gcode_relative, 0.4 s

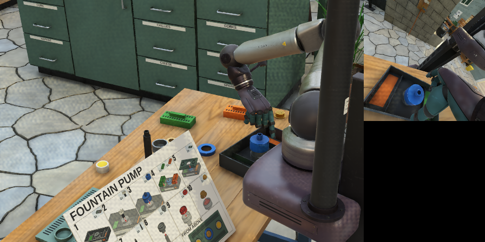R 386 -242 112, 0 0 -100, -98 17 0, 72, tips 15 -12 123, 15 106 123, 6 44 74, -10 39 67, -21 39 60. Base. Camera -493 985 1017, 61 -61 -50, -73 -68 -4

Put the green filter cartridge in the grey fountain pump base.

G91 G1 X-0.1 Y-0.4 Z11.0 A0.0 B0.0 C0.0 S71.9
